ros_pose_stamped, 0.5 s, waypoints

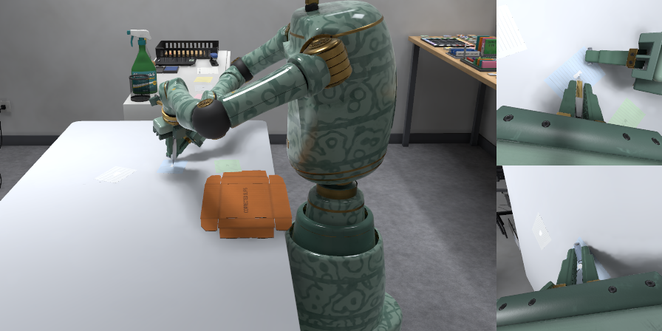R 516 -75 781, 61 40 -69, -48 -51 -71, 10. L 503 -7 825, 10 -38 -92, -84 -53 13, 12. Base. Camera 306 1592 1405, -2 -93 -37, -100 2 0
right_pose: {position: {x: 0.5156, y: -0.0753, z: 0.7809}, orientation: {x: -0.842, y: 0.367, z: -0.217, w: 0.330}}
right_gripper: {position: 0.0096}
left_pose: {position: {x: 0.5032, y: -0.0068, z: 0.8254}, orientation: {x: 0.863, y: -0.464, z: 0.138, w: 0.148}}
left_gripper: {position: 0.0118}
base: {forward: 0.0000, left: 0.0000, turn_left: 0.000}

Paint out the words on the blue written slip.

right_pose: {position: {x: 0.5161, y: -0.0752, z: 0.7794}, orientation: {x: -0.843, y: 0.367, z: -0.216, w: 0.328}}
right_gripper: {position: 0.0004}
left_pose: {position: {x: 0.5025, y: -0.0098, z: 0.8208}, orientation: {x: 0.863, y: -0.463, z: 0.138, w: 0.148}}
left_gripper: {position: 0.0003}
base: {forward: 0.0002, left: -0.0001, turn_left: 0.000}
